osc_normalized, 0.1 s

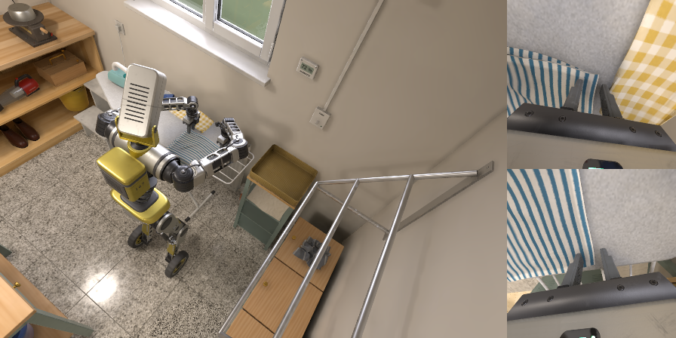R 513 -114 903, -8 0 -100, 100 -1 -8, 33. L 499 132 903, -8 0 -100, 100 6 -8, 33. Base. Camera -404 -664 2195, 56 20 -80, 54 -82 18

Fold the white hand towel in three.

[-0.005, -0.001, -0.019, 0.000, 0.000, -0.014, 0.46, 0.007, 0.000, -0.014, 0.000, 0.000, 0.000, 0.46, 0.000, 0.000, 0.000]
